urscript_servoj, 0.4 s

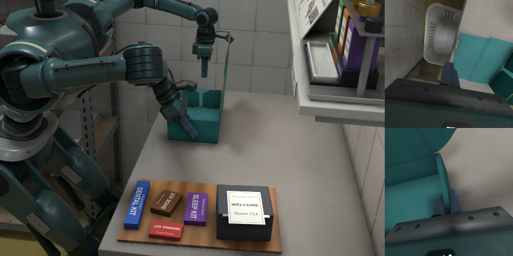R joints 105 9 -116 115 60 -73 114, 432 9 833, 56 1 -83, 1 -100 -1, 9. L joints 115 74 -120 103 96 -83 27, 418 407 856, 0 -1 -100, 1 -100 1, 0. Torso joints 291. Base. Camera 586 -1295 1555, -11 87 -48, 99 13 2
servoj([1.8391, 0.1593, -2.0169, 2.0067, 1.0494, -1.2780, 1.9926]) # right
rq_move(234) # right
servoj([2.0043, 1.2969, -2.0942, 1.7941, 1.6679, -1.4467, 0.4699]) # left
rq_move(255) # left
set_torso([0.291])
set_base([0.000, 0.000, 0.0000])

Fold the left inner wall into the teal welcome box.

servoj([1.8136, 0.1522, -2.0383, 1.9844, 1.0433, -1.2635, 1.9917]) # right
rq_move(255) # right
servoj([1.9090, 1.2958, -2.1174, 1.7901, 1.6218, -1.3401, 0.4744]) # left
set_torso([0.290])
